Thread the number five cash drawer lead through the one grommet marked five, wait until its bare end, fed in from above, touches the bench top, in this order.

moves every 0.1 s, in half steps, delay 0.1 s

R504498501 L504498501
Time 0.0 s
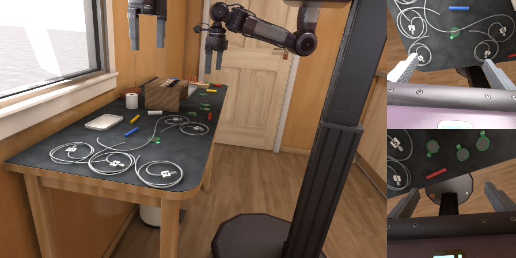C523 R527546511500600500542500591110e614513518 L473520432500600500542500591110e505412376

B500502504
R502500501 B500507513
B501514526
L500500494 B501521540
B501528551
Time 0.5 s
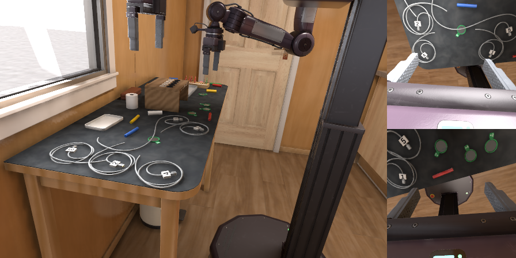C523 R521546501500600500535500594110e607513513 L474520418500600500535500594110e509412364

B500533560
B500536567
B500538571
B500539573
B499539574
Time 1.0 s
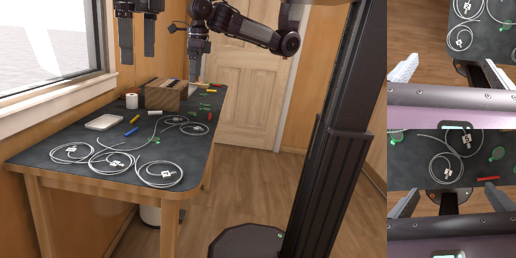C523 R505546458500600500510500599110e586513494 L481520366500600500510500599110e529412324

R503498503 B499537570
B500534564
B501530557
B501525547
B500519535
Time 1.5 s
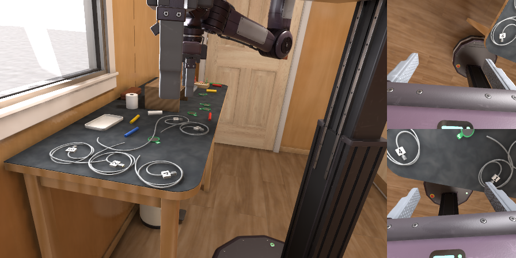C523 R501546418500600501487499599110e572513472 L499520323500600501487499599110e555412294

B500512523
B500505510
hold
hold
hold
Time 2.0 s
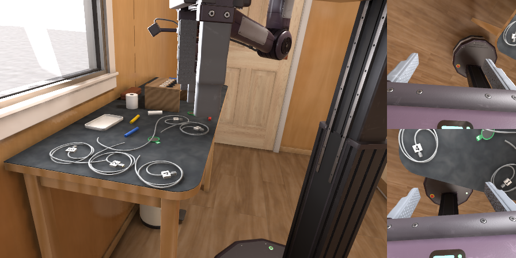C523 R502546412500600500483500599110e570513468 L503520317500600500483500598110e561412289

hold
hold
hold
hold
hold
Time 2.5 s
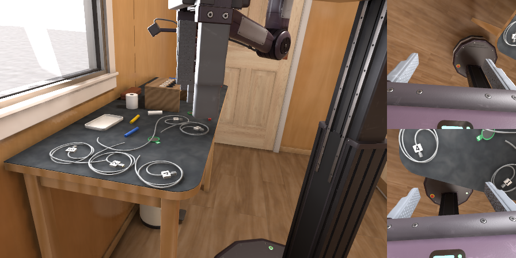C523 R502546411500600500483500598110e569513468 L503520316500600500483500598110e561412289

hold
hold
hold
Re505500485
R502498501500500500490e510500478
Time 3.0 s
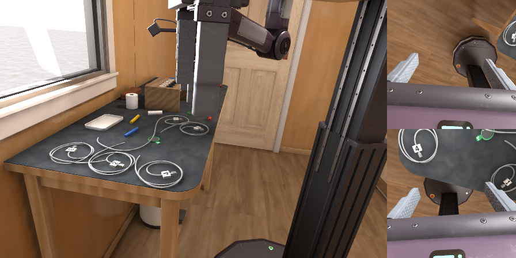C523 R501546411500600500483500599110e570513467 L503520317500600500483500598110e561412289

R492508504500496500500e503500480
R472522507500490500471e491500478
R452536510500482500500e479500469
R435546509500476500460e466498460
R426552510499474502474e452496468
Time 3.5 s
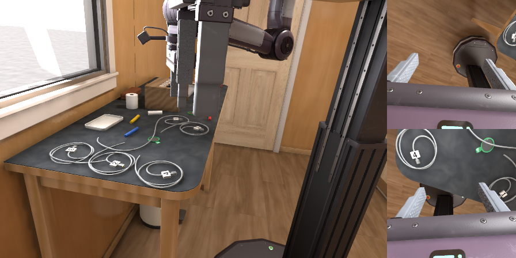C523 R491553413501600501470499595074e567513459 L503520317500600500483500598110e561412289

R424554509497474501473
R428552510497474501500
R435546510499476502488
R443540511499478502500
R452534510499482502493
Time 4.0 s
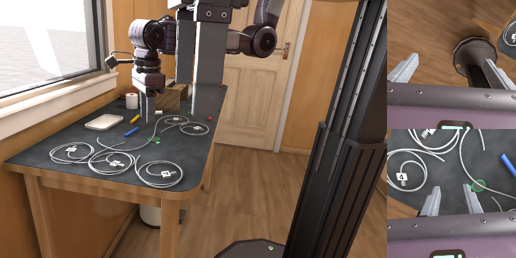C523 R472567414501600500449501586037e551511456 L503520317500600500483500598110e561412289

R461526507499486502500
R468520506499488502500
R481514506
R494506504500498500500
hold
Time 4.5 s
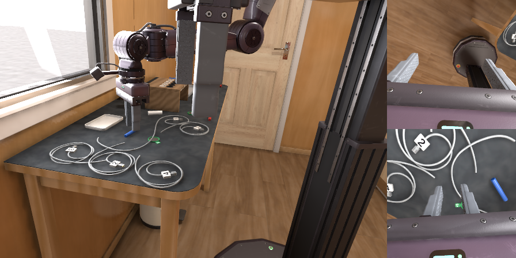C523 R465573415500600500441501581030e544508457 L503520317500600500483500598110e561412289

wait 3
R503498503
hold
R503498503
hold
hold
R501520503500498500494
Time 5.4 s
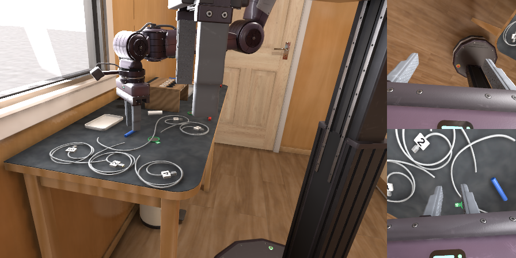C523 R465573415500600500441501581030e544509457 L503520317500600500483500598110e561412289

R501540503502498501489
R501550503501498503500
R499552502499498502500
R501546503
R501536503
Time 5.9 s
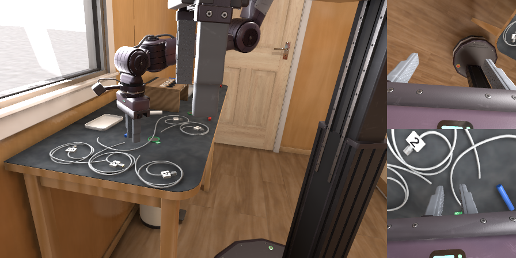C523 R465585416500600501440500580019e540507459 L503520317500600500483500598110e561412289

R502528501
R501520503
hold
hold
R504498501500498500481
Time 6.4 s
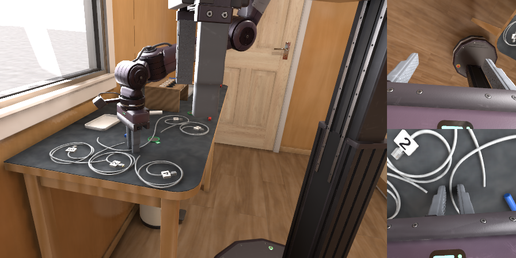C523 R465590416500600500440500580019e539507459 L503520317500600500483500598110e561412289

hold
hold
hold
hold
hold
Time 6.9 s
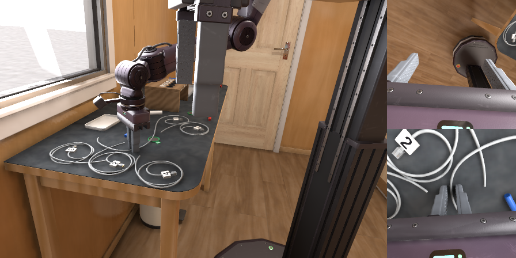C523 R465590415500600500439499579003e539507459 L503520317500600500483500598110e561412289

hold
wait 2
Re478490507
Re466484513
R499500504e464482512
Re465482509
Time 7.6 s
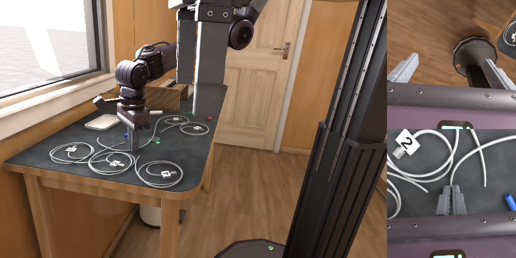C523 R465591415499600501439499579003e534505461 L503520317500600500483500598110e561412289

R501498503e462480510
Re461478509
Re462476505
Re463474503
Re463472503
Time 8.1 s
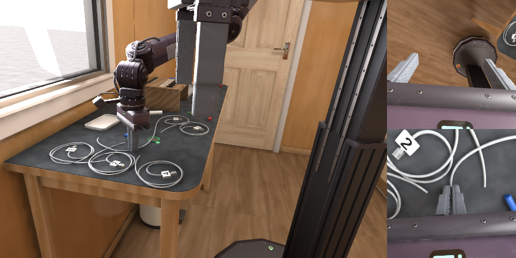C523 R465591415500600501439499579003e525499464 L503520317500600500483500598110e561412289

Re464472500
Re465470498
Re467470497
Re469470493
R501496503
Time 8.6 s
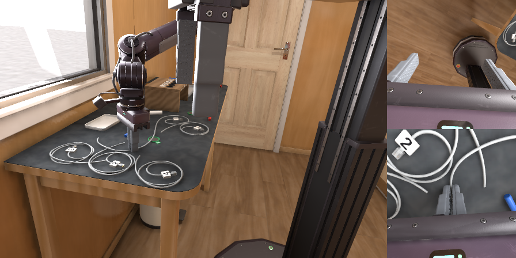C523 R465591415500600500439499579003e516492465 L503520317500600500483500598110e561412289

R501490503498500499500
R499480504496502501500e494494511
R496466505495502502500e493492521
R494448506492504504500
R492432510488510504500
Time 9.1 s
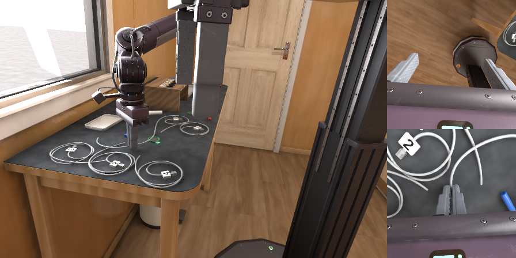C523 R464585416499600497440501580003e515491471 L503520317500600500483500598110e561412289

R493418519481516506500
R494406528476524508500
R498400540475532510500
R505398551473538511500
R512402560473542511500
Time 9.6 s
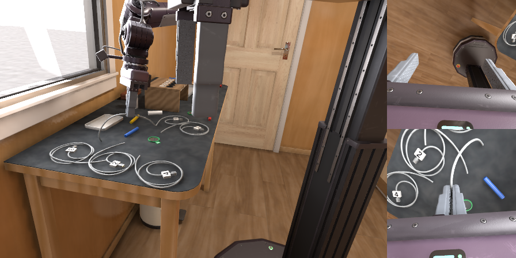C523 R462561423488597480459514590003e524492494 L503520317500600500483500598110e562412289

R517408570474544508500
R522418580475544506500
R524426585475546506500
R528440589475544504500e587462583
R528456589480540503500e591456573
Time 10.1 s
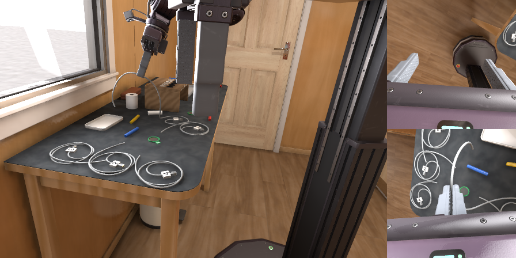C523 R467538444469589466497535594003e546484520 L503520317500600500483500598110e561412289

R527466584482538504500e589448564
R525474577483534507500e593464542
R525480573485530507500e602506505
R528486576487532508500e615536476
R532490594487538508500e629532461
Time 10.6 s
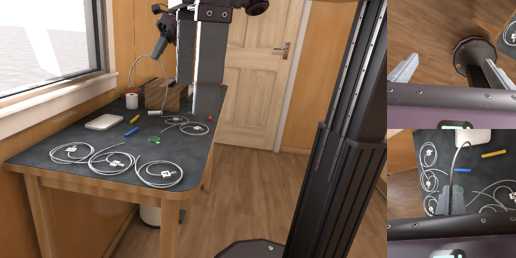C523 R474530466453581465524550583003e575480527 L503520317500600500483500598110e561412289

R537492609486544510500
R539496616485546512500
R541500617487544512500
R540504612491542512500
R538510605494540511500
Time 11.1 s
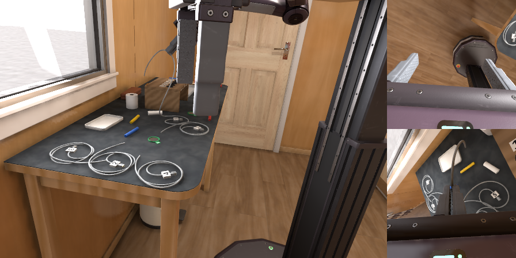C523 R484528496433571478548564560003e607483511 L503520317500600500483500598110e561412289

R537512598495534509500
R536512589496528505500e530518447
R532510575499522504500e516520457
R528510563499518502500
R521508548500512500500
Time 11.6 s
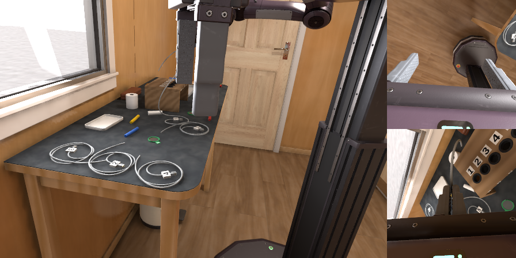C523 R493532520425566495558569543003e616485499 L503520317500600500483500598110e561412289

R516504533500506500500
R511502521500504500500
R507502511
R503500503
hold
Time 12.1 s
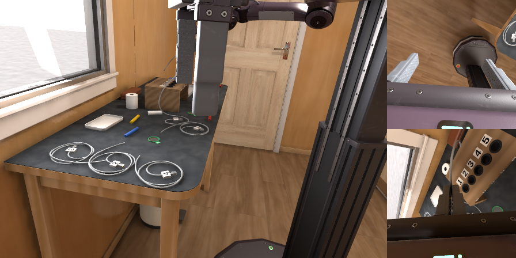C523 R496533527425566498560569540003e617485499 L503520317500600500483500598110e561412289

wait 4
R503498499
hold
R503500499
hold
hold
hold
R500498500500502500500
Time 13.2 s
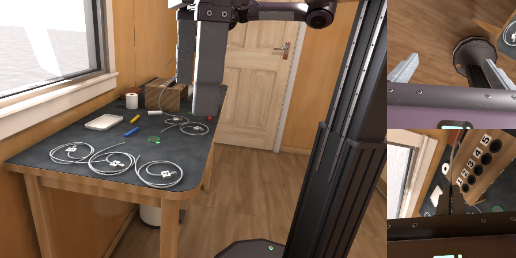C523 R496533527425566498560569540003e617485499 L503520317500600500483500598110e561412289

R499498502500506500500
R497496503503512499500
R492496505503518497500
R489496507505524498500
R487496508505530498500
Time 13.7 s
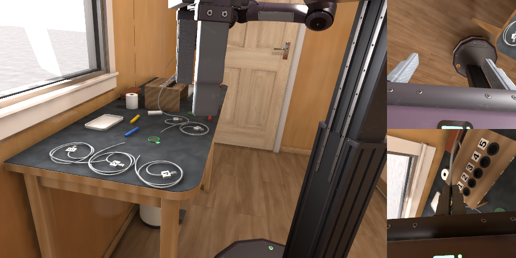C523 R494532528427567510566567533003e616488496 L503520317500600500483500598110e561412289

R484496509506538496500
R480496510506540496500
R478496509506542496500e471530487
R478498509506542496500e467524503
R478502507505542493500e460514528
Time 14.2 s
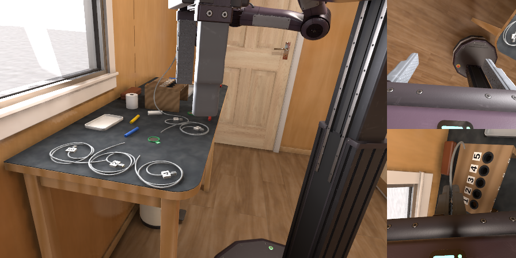C523 R488532531439569539577563509003e609496491 L503520317500600500483500598110e561412289

R479504505503542492500e450496569
R478506503502542494500e428474610
R477508500502542494500e403460629
R478510501503542492500e383456613
R477508498503540492500e379466575
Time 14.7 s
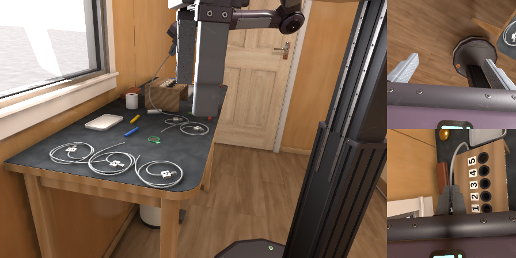C523 R481534530464571560579558479003e587489517 L503520317500600500483500598110e561412289

R478506496502536494500
R482506496501532496500
R487504495499526497500
R491502497499518497500
R495502496501512498500
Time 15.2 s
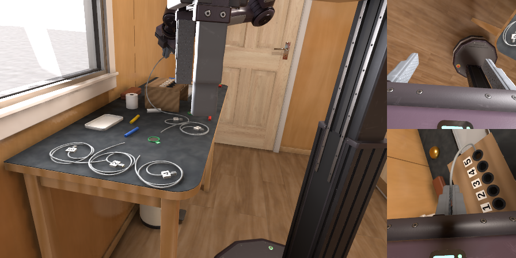C523 R476536530485572568572555458003e567487523 L503520317500600500483500598110e561412289

R498500499501508498500
R500500500
hold
hold
hold
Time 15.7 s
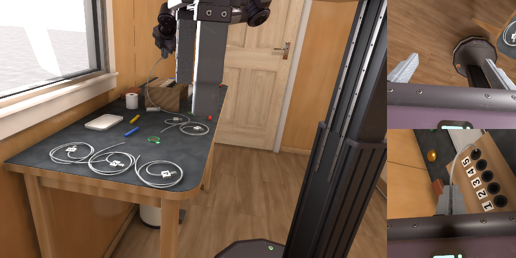C523 R475537530488572569571554456003e564487522 L503520317500600500483500598110e561412289

hold
hold
R501502503
R499504504
R494510506
R493516508
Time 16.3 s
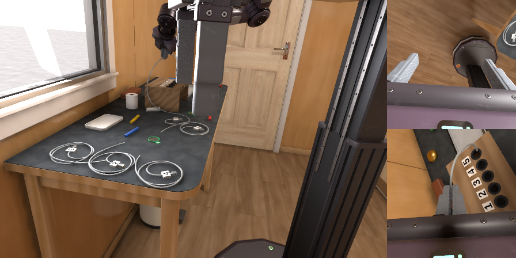C523 R474538530488572569571554456003e564488521 L503520317500600500483500598110e561412289

R493520508
R496522505
R497524501499498502500
R498524499499500504500
R499526497496500505500
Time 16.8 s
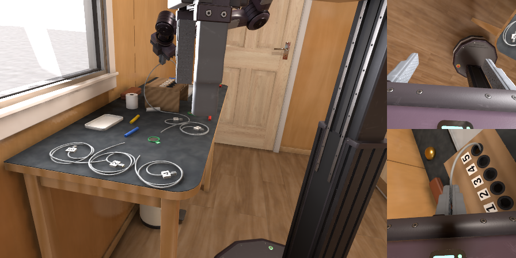C523 R472545531487572568571555455003e563490519 L503520317500600500483500598110e561412289

R499526497495500507500
R499526497493498508500
R501522498492498510500
R503518499493500508500
R502510501495500507500
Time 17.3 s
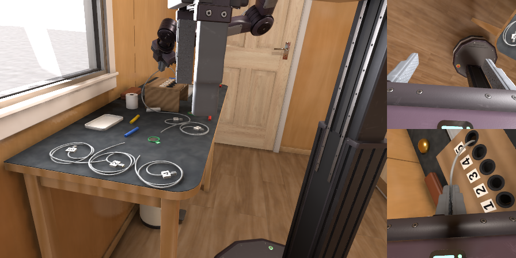C523 R471551531482575564567557452003e567496513 L503520317500600500483500598110e561412289

hold
hold
R502498501
hold
R504500501497500501500
R508504507490498509500
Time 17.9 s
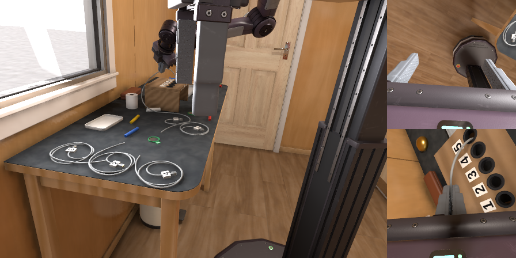C523 R471552531480575563566557452003e569497512 L503520317500600500483500598110e561412289

R515510516483498517500
R522510523479498522500
R523510525479498522500
R522510527479500522500
R520510526477500522500
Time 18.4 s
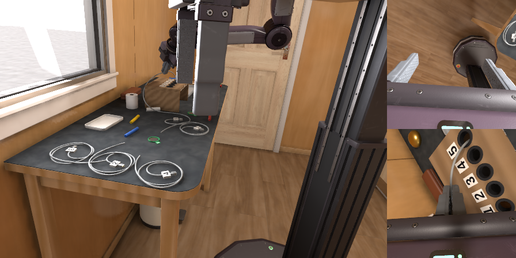C523 R476555536466581548557558443003e583508487 L503520317500600500483500598110e561412289

R520510522477498523500
R518510519479498524500
R520510516479498522500
R521508514478498520500e462506463
R517506512481498518500
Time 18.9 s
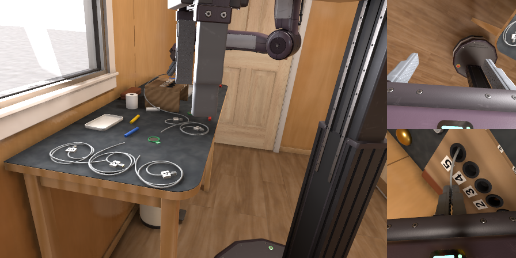C523 R480558541448580531546556431003e576513466 L503520317500600500483500598110e561412289

R515506512483496517500
R511504510484498514500
R510502508487498512500
hold
R504500501
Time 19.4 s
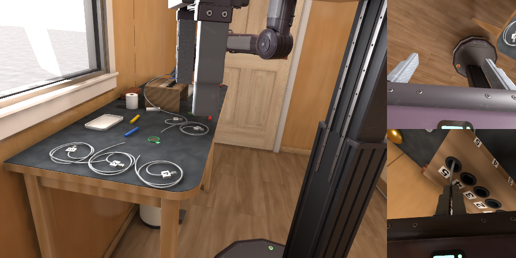C523 R483559544437575519540552424003e570513466 L503520317500600500483500598110e561412289

hold
hold
R502498501500500500515
hold
hold
hold
